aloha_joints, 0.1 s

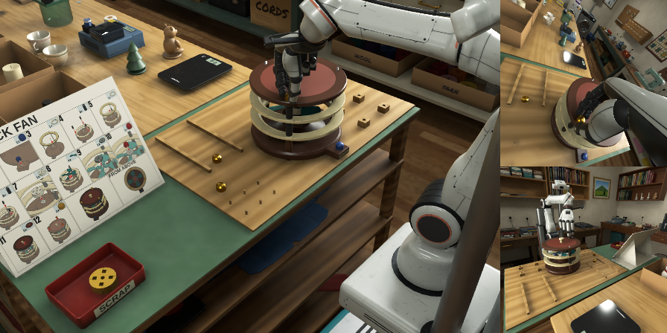R joints -9 -22 112 -46 72 25, 501 1 216, 1 0 -100, 87 -50 1, 18, tips 21 47 177, 34 85 179, 9 88 179, -14 57 94, -30 56 84. Torso joints 305. Base. Camera -240 860 883, 56 -54 -62, -71 -70 -3
[-0.157, -0.377, 1.952, -0.798, 1.262, 0.444, 0.13, 0.021, 0.047, 0.177, 0.034, 0.085, 0.179, 0.009, 0.088, 0.179, -0.014, 0.057, 0.094, -0.030, 0.056, 0.084, 0.305, 0.000, 0.000, 0.000]

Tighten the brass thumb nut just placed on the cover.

[-0.157, -0.377, 1.953, -0.798, 1.262, 0.444, 0.00, 0.023, 0.066, 0.170, 0.032, 0.077, 0.175, 0.008, 0.076, 0.174, -0.014, 0.057, 0.090, -0.029, 0.057, 0.080, 0.305, 0.000, 0.000, 0.000]
